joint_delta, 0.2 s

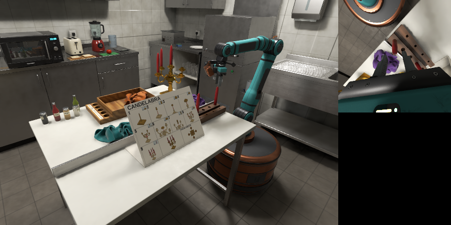R joints -70 -23 115 0 87 23, 185 344 202, 0 1 -100, -73 68 0, 40. Base. Camera -337 1586 663, 53 -70 -47, -79 -61 2

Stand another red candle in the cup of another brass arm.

R499500527500473501500 B500500500
